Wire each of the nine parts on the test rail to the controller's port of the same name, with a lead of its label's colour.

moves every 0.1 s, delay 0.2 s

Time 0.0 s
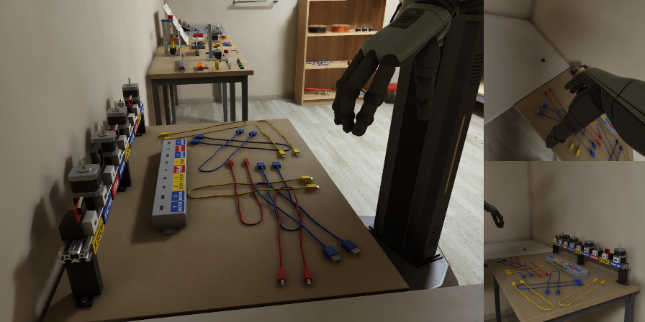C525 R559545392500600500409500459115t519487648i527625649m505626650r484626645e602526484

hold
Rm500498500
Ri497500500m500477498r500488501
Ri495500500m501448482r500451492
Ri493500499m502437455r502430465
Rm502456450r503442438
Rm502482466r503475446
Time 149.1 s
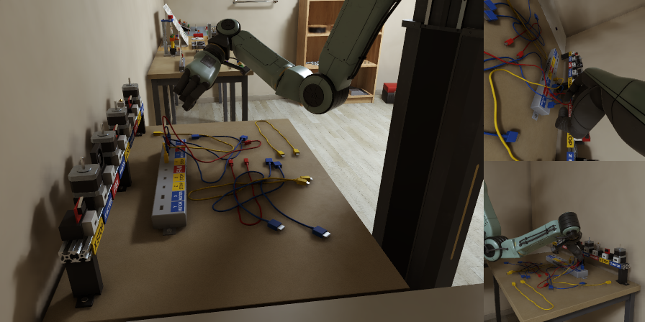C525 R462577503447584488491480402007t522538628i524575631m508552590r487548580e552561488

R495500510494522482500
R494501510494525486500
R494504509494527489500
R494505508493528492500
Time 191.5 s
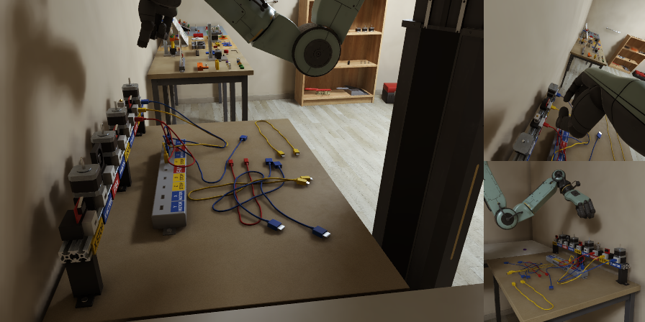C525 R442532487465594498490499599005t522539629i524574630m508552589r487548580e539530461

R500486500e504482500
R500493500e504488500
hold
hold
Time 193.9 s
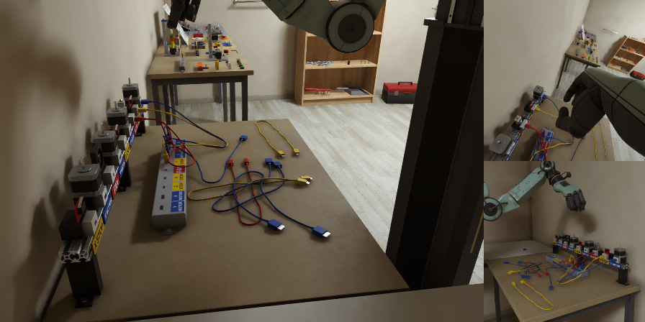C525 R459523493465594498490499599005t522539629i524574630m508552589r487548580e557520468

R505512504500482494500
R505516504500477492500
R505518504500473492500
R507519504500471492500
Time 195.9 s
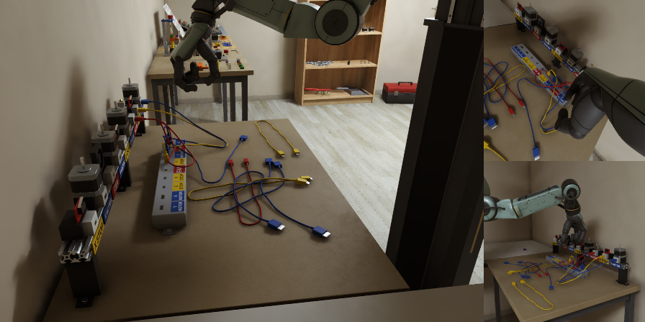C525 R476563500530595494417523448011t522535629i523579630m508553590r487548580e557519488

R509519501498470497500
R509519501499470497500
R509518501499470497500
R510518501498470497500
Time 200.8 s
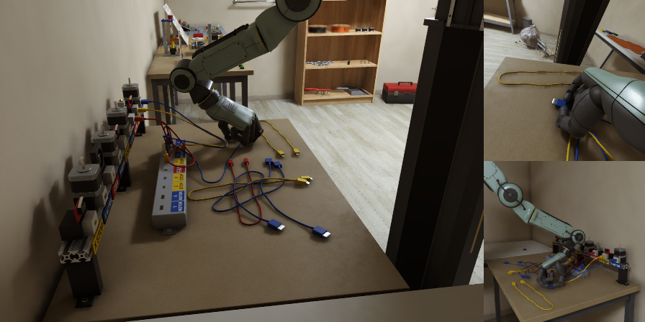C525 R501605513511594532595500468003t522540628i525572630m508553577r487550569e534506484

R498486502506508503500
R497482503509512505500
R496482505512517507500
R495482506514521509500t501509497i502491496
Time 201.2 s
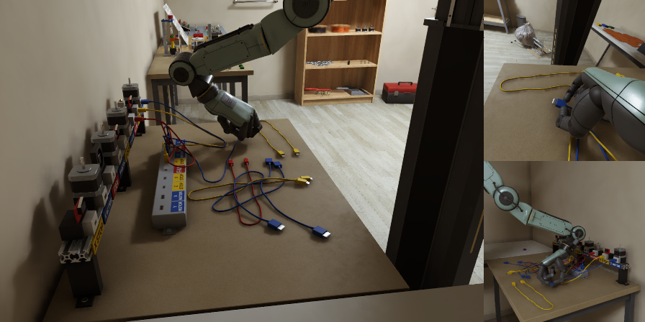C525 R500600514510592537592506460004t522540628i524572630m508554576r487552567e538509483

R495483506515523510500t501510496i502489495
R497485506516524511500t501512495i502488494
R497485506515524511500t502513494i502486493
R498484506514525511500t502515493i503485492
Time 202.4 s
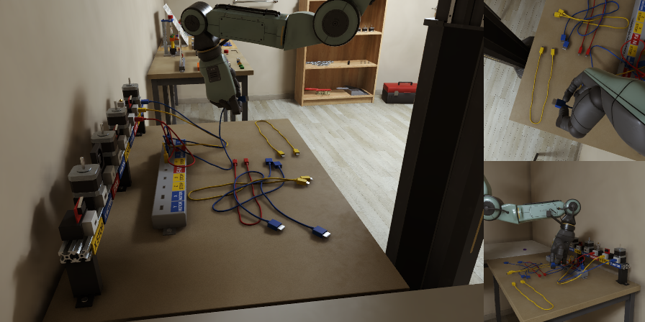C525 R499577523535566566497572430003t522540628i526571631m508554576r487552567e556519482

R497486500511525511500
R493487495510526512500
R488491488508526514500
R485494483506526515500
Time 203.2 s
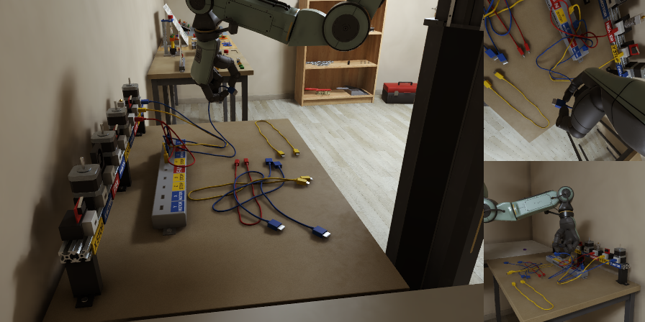C525 R492567515556569545430569482003t522540628i526571631m508554576r487552567e560521479

R491498488502515509500t503514493
R498500496500505503500
Rt503512494i501487492
R500500500t502508497i500491495m500501499
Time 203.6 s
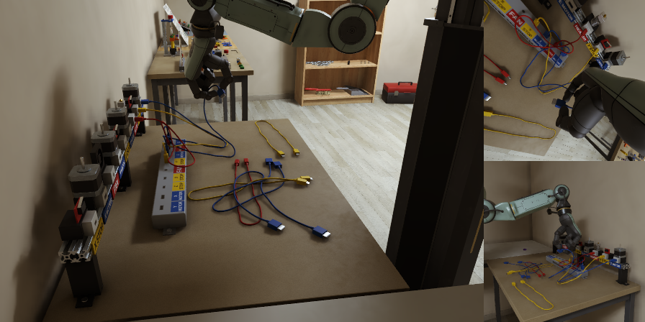C525 R487566508554577533417556506003t523540628i526571631m508554576r487552567e562522476

Rt501505498i500494496
R499499498501502501500
R494498491502511506500t501506498
R488496483503521512500
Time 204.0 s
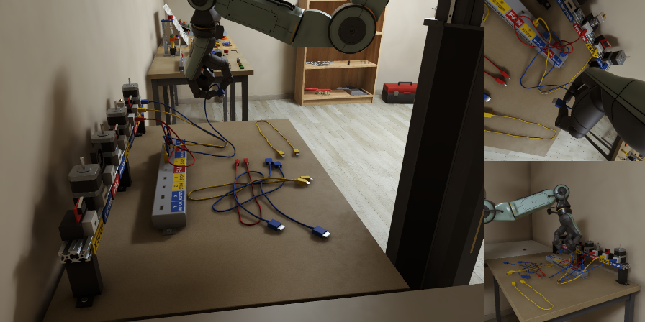C525 R487566508554577533417555506005t523539628i524571630m508555575r487552567e562522476

R485495479504525516500t501507498i501493497
R484495478504526516500t501508497i502491496
R485496477504526516500t501510496i502490495
R485496477504526516500t501512495i502488494
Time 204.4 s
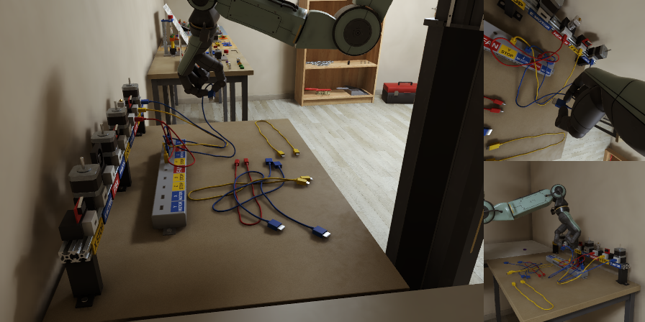C525 R481565500547586520415539535005t523539628i524571630m508555575r487552567e564523473

R485496477504526516500t501513494i502487493
R485496477504526516500t502515493i503486492
R485497477504525517500
R485499478503525517500t502516493i503484491
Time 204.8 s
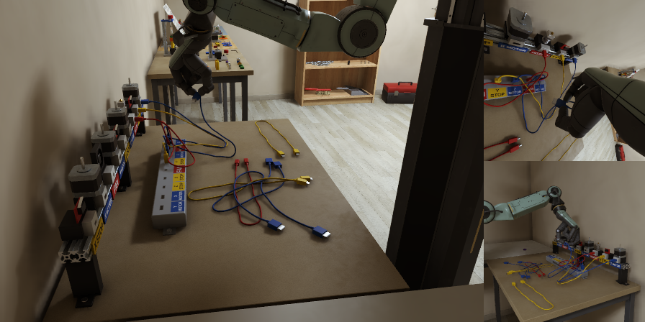C525 R474563489531595510429516569004t523540628i524571630m508555575r487552567e564523469

R483503478501524518500
R480508479499523519500
R478516482497521521500
R476522484496518522500
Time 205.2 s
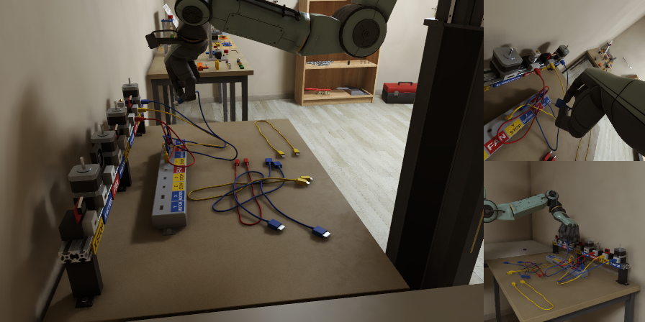C525 R465564479507600506458498591004t523540628i524571630m508555575r487552567e562522464

R475524485496516521500
R474524486496515519500
R476521489497511514500
R479516493498506509500
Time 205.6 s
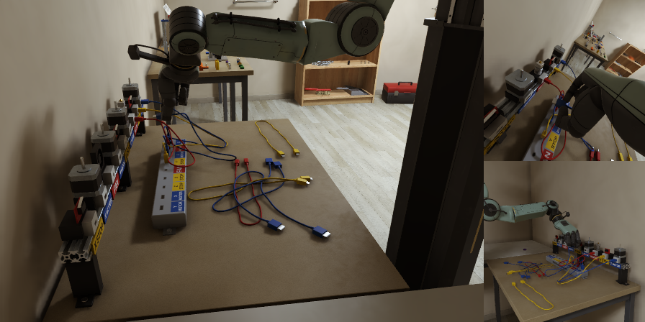C525 R453573471477597502486494599004t523540628i524571630m508555575r487552567e559521461

R485510496498502505500
R492505498499501502500
R497502500t501514494i503485492
Rt500510496i502489494
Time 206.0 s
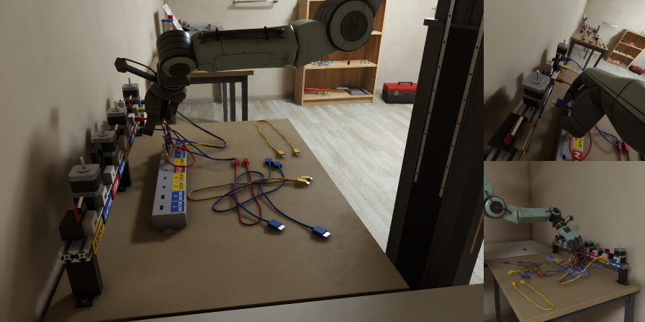C525 R445580468466594502495496600004t523540628i524571630m508555575r487552567e553518458

Rt500506497i501492496
hold
hold
R497500500500499501500t501507498
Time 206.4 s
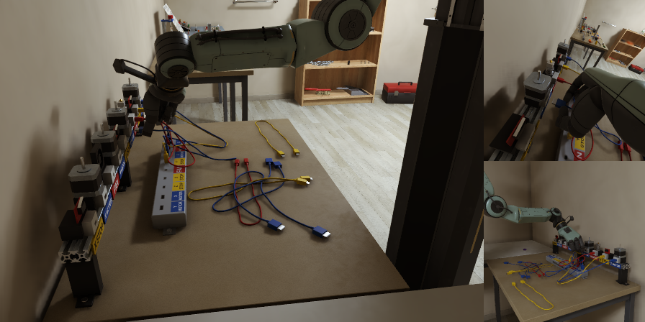C525 R444580468466594502495496600004t523539628i524571631m508555575r487552567e552517458

R494500499501498501500
R494500499501498500500
R495500499
R496500500
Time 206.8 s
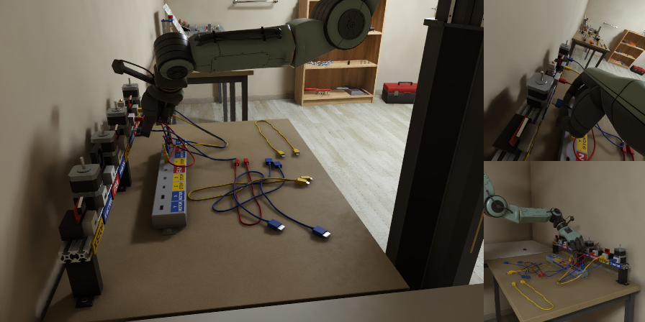C525 R443580468465594502494495600005t523539629i524571631m508555575r487552567e551517458

R497500500
hold
R498500500
R498501500
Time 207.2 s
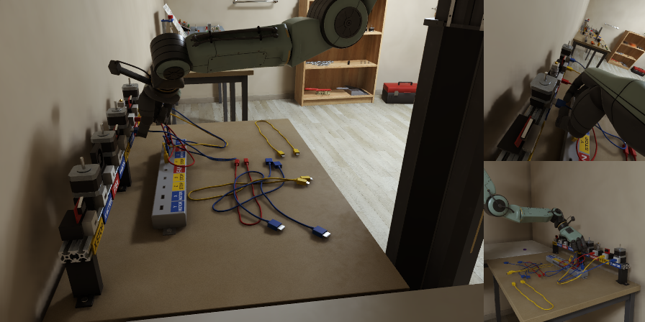C525 R441580468465594502493495600005t523539629i524571631m508555575r487552567e549516458

R498501500t501508497i502491496
Rt501510496i502490495
R497500500t501511496i502488494
R496500500t502513495i503487493
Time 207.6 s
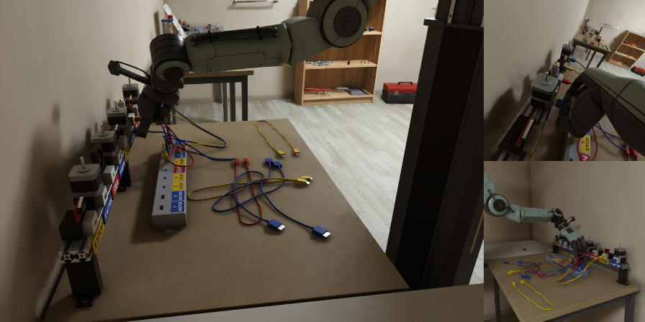C525 R441580468465594502493495600004t522539629i524571631m508555575r487552567e549516458

R496500499t502514494i503485492
Rt503515493i503484491
R496499498
hold
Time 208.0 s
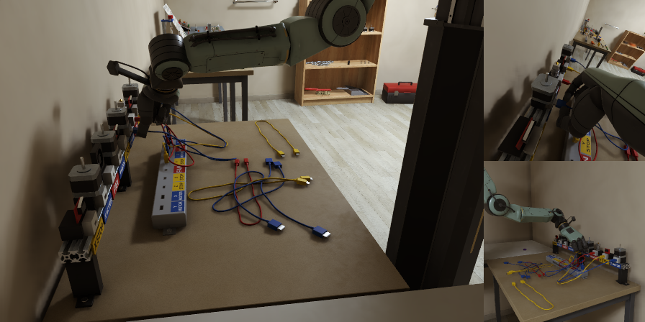C525 R440581468465594502493495600004t521540628i525571631m508555575r487552567e548515458

hold
R495499498t504520490i504479487m500499501
R494499497t504521489i504478486
R493499496t505522489
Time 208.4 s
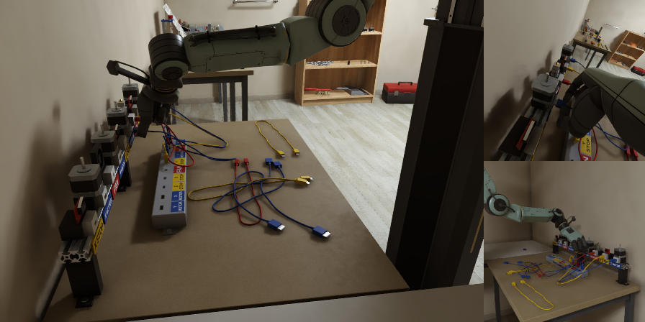C525 R440580468465594502493495600004t521540628i525572631m508555575r487552567e548515457

R492499496
R490498495
R490498495
Rt505522488
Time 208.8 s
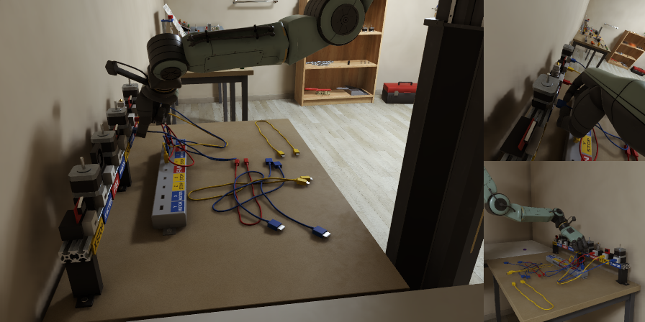C525 R440580468466594502494495600003t521541628i524572631m508554576r487552567e547515457

hold
hold
R499500499t503517491i503482490
R503501500t501506497i501493497
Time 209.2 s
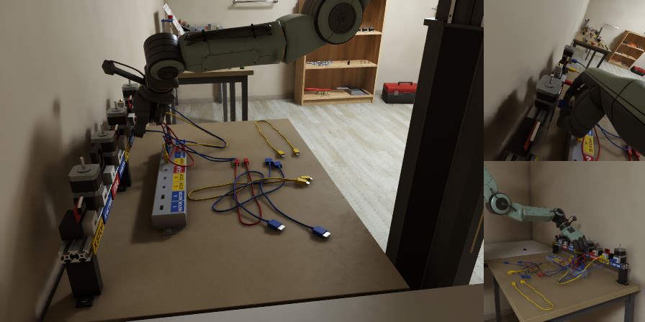C525 R438580468465594502493495600003t521541629i524572631m508554576r487552567e546514457

Rt500499500i500501500
R504501500
R507500501t500499500i500501500
R511500502t500499500i500501500
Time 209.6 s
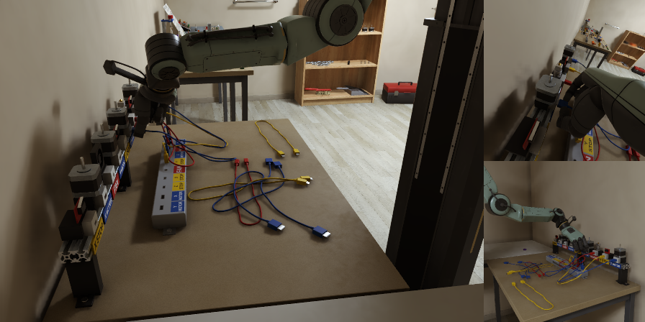C525 R439580468465594502493495600005t521540629i524573632m508554576r487552567e547515457

R509499502t500497500i500503500
R505499501i499504499m500499503r500499502
R502499501i499502499m500499507r500497507
R501500501t501499500m500498509r500497508
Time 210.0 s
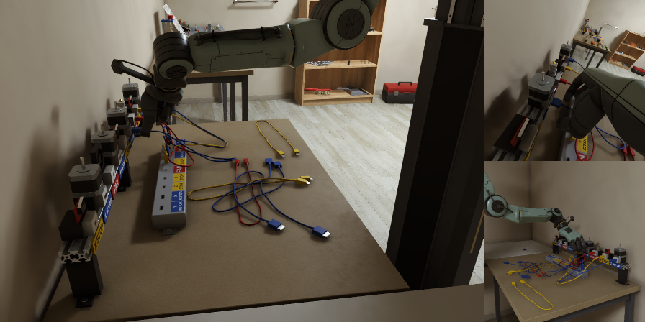C525 R443580468465594502493495600008t521537629i524576632m508554576r487552567e551517458

Rm500500507r500498508
Rm500500506r500499506
hold
hold
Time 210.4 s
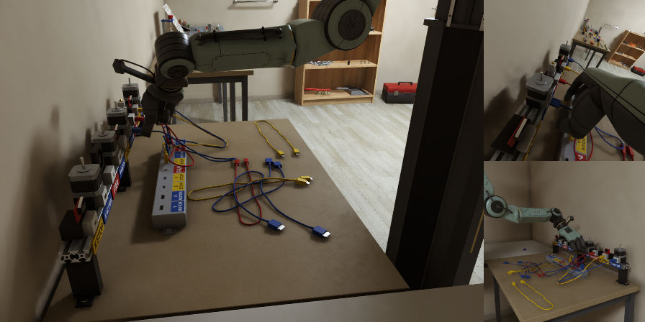C525 R443580469465594502493495600010t522536629i523577631m508552586r487548577e552517458

R500501500r500500501
R499502500t500501500i500498500m500501501
Rt501505500i501495500
Ri501495500m500500501
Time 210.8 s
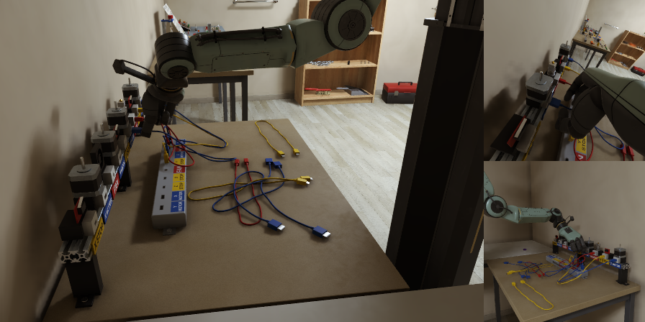C525 R443580469465594502493495600010t522536629i523577631m508552589r487548579e552517458

Rt500503500i501494500
Ri501495500
Rt500501500i501495500
Rt500503500i500495500
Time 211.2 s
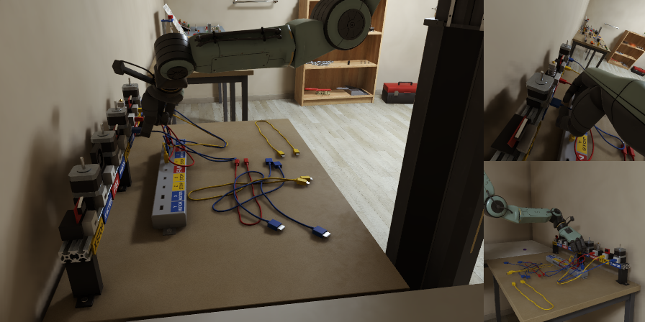C525 R443580469465594502493495600002t522540629i524571631m508552590r487548580e551517458

Rt500504500i500495500
Rt500504500i500496500
Rt500504500
Rt500504500
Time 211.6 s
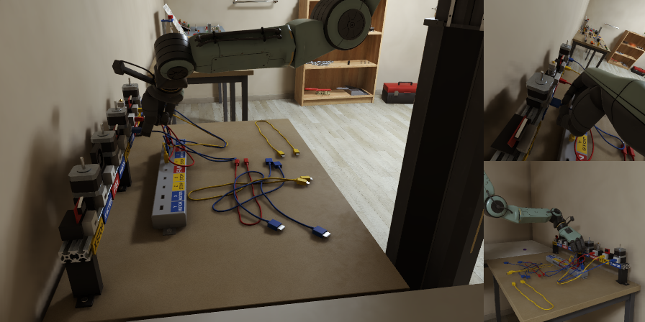C525 R443580469465594502493495600000t522544629i525564631m508552590r487548580e551517458

R499499499t500503498i501495497m500500499
R497499499t500503498m500500498r500500498
R496499500t501503498m500500497
R495498499i501495498r500501498
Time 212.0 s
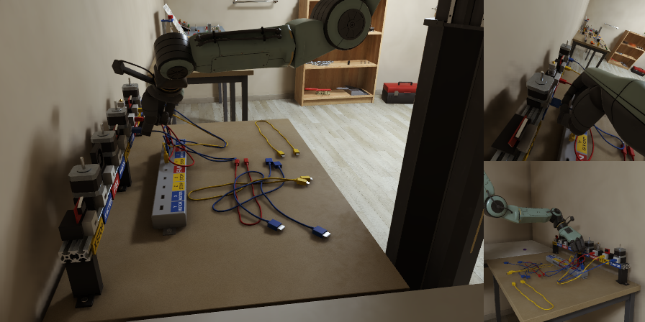C525 R443580469465594502493495600000t522546629i525563631m508552589r487548580e551517458

R494498499t501504498
R493497498t502505497i501494497m500500499r500500498
R491497498
R490498498
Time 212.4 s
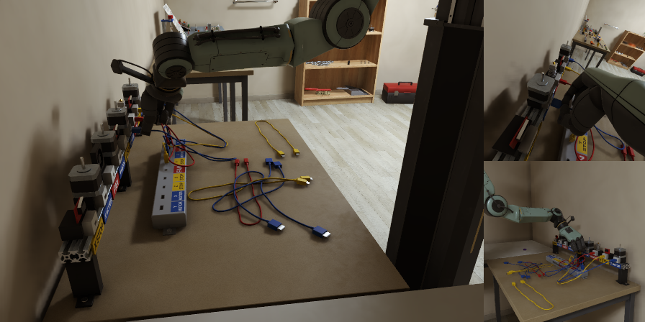C525 R442580469466594502493495600000t521545629i525563631m508552587r487549577e550517458

R490498498t502507497i502493496m500500498
R490497498
Rt502508496i502492495r500501499
hold
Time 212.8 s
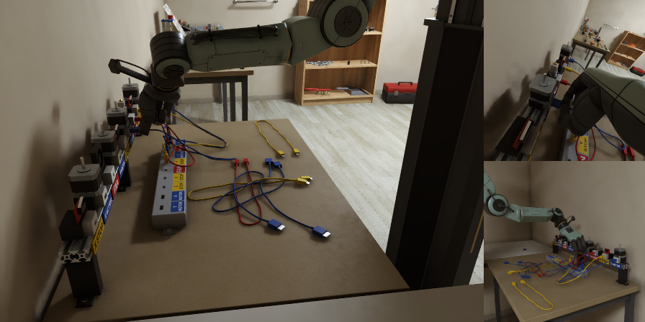C525 R442580469466594502493495600000t522545629i526563631m508552585r487548576e549516458

Rt501509495i500490494m500500499
hold
R491498498t502510495i502490494r500500499
R496499499t502505497i501495496m500500501r500500501
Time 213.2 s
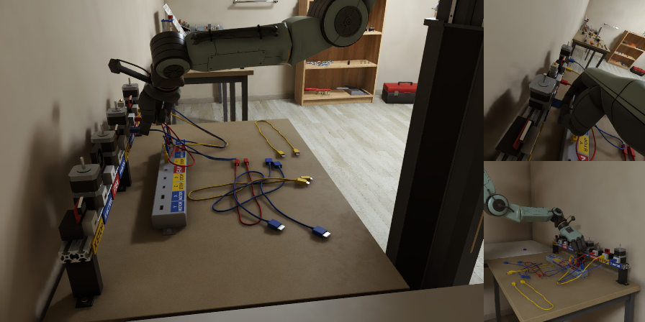C525 R441580469466594502494495600000t521545628i525563631m508552584r487549575e549516458

R501500500t502497500i500506499m500500503r500499503
R503501501t501490502i498513500m500501504r500499505
R503500501t501489502i498515501m500500503
R504497500t500493500i499509501m500500503
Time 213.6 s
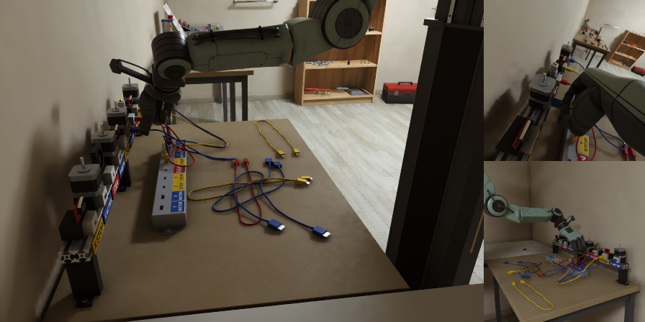C525 R442580469465594502493495600000t522544628i525565629m508552586r487549577e550517458

R504494500
R506488500t500500499
R507481500
R508473499
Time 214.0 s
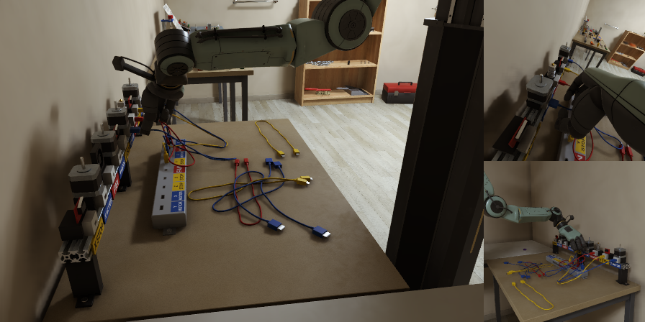C525 R443578469465594502493495600011t522535629i524578631m508552589r487548580e552517458

R509469500
R507475500
R504485500
R501494500
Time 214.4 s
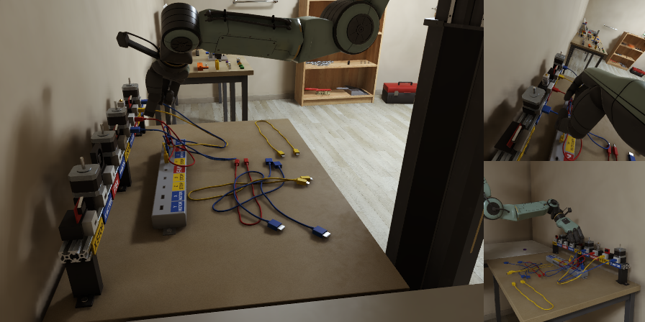C525 R447566469465594502493496600011t522535629i524578631m508552589r487548580e556519459

R500498500
hold
hold
hold
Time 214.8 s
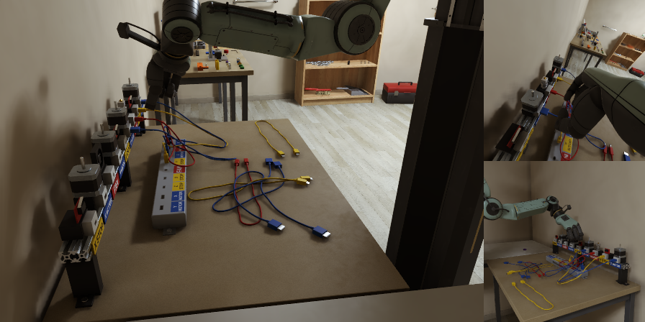C525 R448563469465594502493495600011t522535629i524578631m508552589r487548580e557520459

R500497500
R500491500e500491500
R500484500e500482500
R500481500e500479500
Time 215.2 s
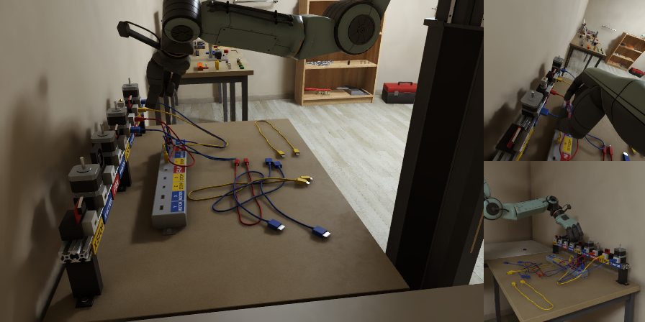C525 R448562469465594502493495600011t522535629i524578631m508552589r487548580e557520459

R500484501e500483500
R500491500e500490500
hold
R500500500
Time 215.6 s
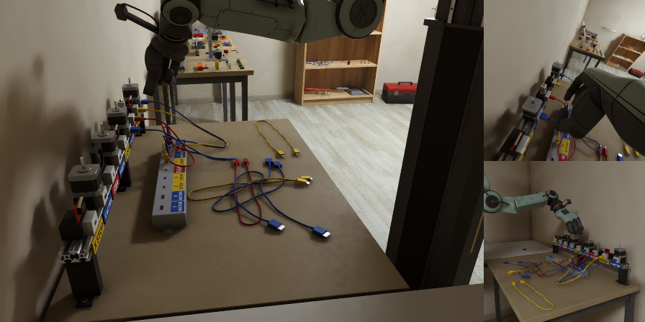C525 R448555469465594502493495600011t522535629i524578631m508552589r487548580e557512459

hold
hold
hold
B494500500
B482500500
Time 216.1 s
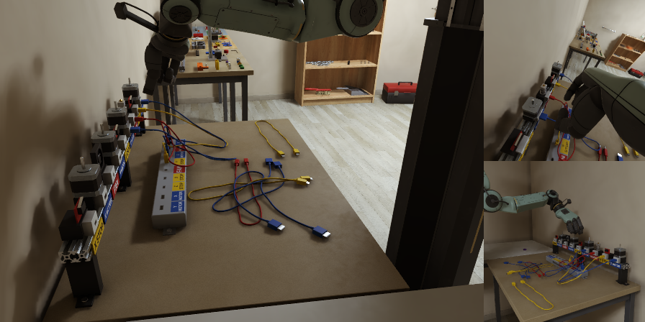C525 R448555469465594502493495600011t522535629i524578631m508552589r487548580e557511459

B469500500
B464500500
B468500500
B481500500
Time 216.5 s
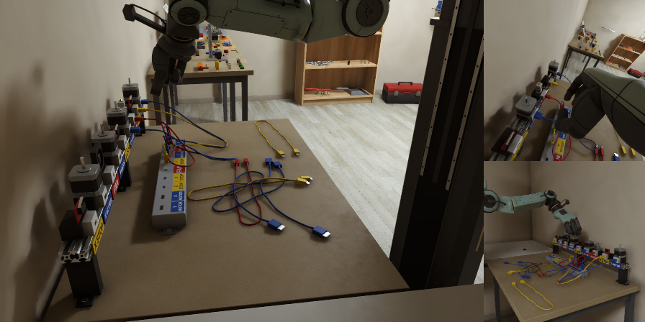C525 R453556471466594502493495600011t522535629i524578631m508552589r487548580e563511462

hold
hold
hold
hold
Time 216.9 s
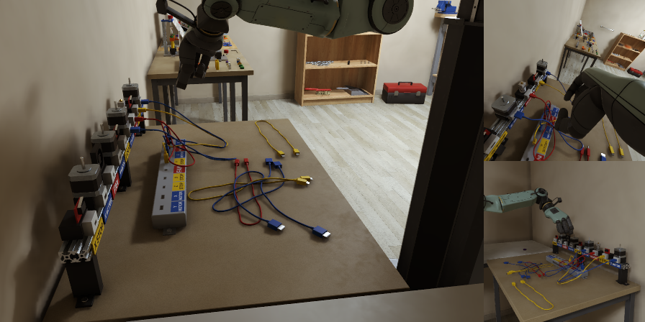C525 R464554475465594502493496600011t522535629i524578631m508552589r487548580e572511465

hold
hold
hold
hold
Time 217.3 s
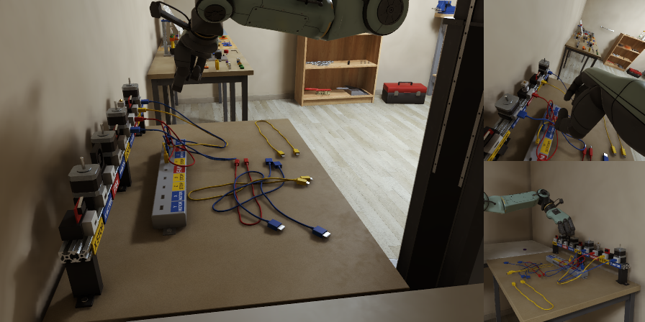C525 R463555475465594502493495600011t522535629i524578631m508552589r487548580e572511465

hold
hold
R504500500500496499500t500501500i500499500
R506503498500492498500t500504499i500496499m500500499r500500499
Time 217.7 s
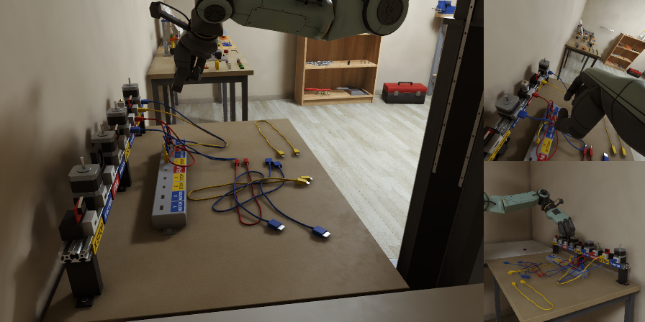C525 R462555474465594502493495600011t522535629i524578631m508552589r487548580e572511465

R509507496499487497500t500501499i500499499m499500500r500500501
R512509494499482497500t500500501i499500500
R518510494499476496500t500499501i500501501m500500501r500500501
R522510493499472495500
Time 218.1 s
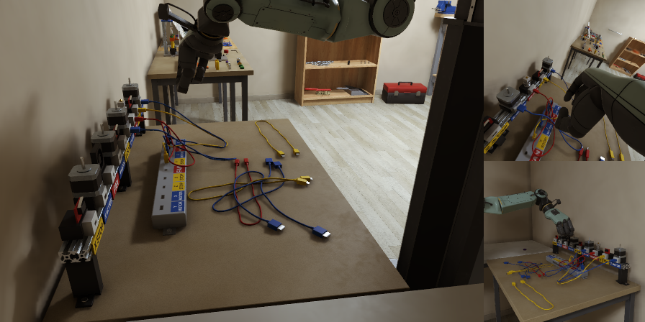C525 R465556473468595498481496598007t522538628i524575630m508552589r487548579e576513467

R523511492499471496500
R522513492499471496500
R521514492499471497500
R521513491498471497500
